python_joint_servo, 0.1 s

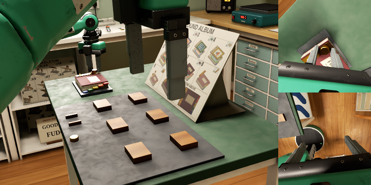R joints 170 51 -131 93 -45 115 -145, 411 -371 334, 0 0 -100, 0 -100 0, 110. L joints 125 69 -114 77 100 -101 -132, 575 594 61, 0 0 -100, 66 -75 0, 35. Torso joints 373. Camera 234 -752 474, 35 86 -36, 92 -40 -6
right.servo_j([2.964, 0.883, -2.283, 1.622, -0.778, 2.008, -2.531])
right.gripper.move(0.110)
left.servo_j([2.174, 1.196, -1.994, 1.340, 1.746, -1.755, -2.301])
left.gripper.move(0.035)
torso.move(0.373)

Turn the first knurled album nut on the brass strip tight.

right.servo_j([2.965, 0.883, -2.283, 1.621, -0.778, 2.009, -2.532])
left.servo_j([2.191, 1.192, -2.019, 1.339, 1.755, -1.747, -1.761])
